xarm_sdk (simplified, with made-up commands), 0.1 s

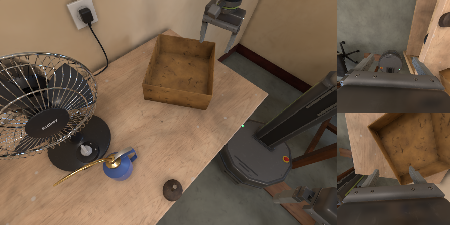R 313 -469 1081, 1 1 -100, 23 -97 -1, 86. L 599 -11 1069, 0 0 -100, 0 -100 0, 110. Camera 794 -239 1463, -38 -32 -87, -71 70 5
right.set_servo_cartesian([313.4, -468.5, 1080.9, -179.4, -0.6, 13.3])
right.set_gripper_position(662)
left.set_servo_cartesian([599.5, -11.2, 1069.2, -179.9, 0.1, 0.1])
left.set_gripper_position(850)

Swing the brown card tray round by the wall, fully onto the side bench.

right.set_servo_cartesian([303.4, -454.1, 1039.7, -179.3, -0.6, 26.3])
right.set_gripper_position(384)
left.set_servo_cartesian([599.1, -11.4, 1069.3, -179.9, 0.1, 0.1])
